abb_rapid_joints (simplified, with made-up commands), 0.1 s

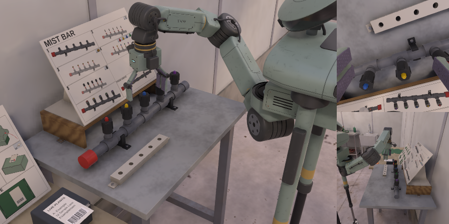R joints 38 119 -61 104 -54 106 98, 579 162 203, 1 0 -100, 32 95 1, 110. Torso joints 576. Base. Camera -69 1019 798, 47 -71 -53, -83 -55 0
MoveAbsJ [38.4,119.0,-61.1,104.4,-53.7,106.5,97.7], v10, fine, tool0;
g_MoveTo 109.9;
Set_torso [576.2];
Set_base [0.0,0.0,0.0];

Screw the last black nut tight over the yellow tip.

MoveAbsJ [38.8,118.8,-58.3,107.0,-51.5,107.4,95.9], v200, fine, tool0;
Set_base [0.0,0.1,0.0];
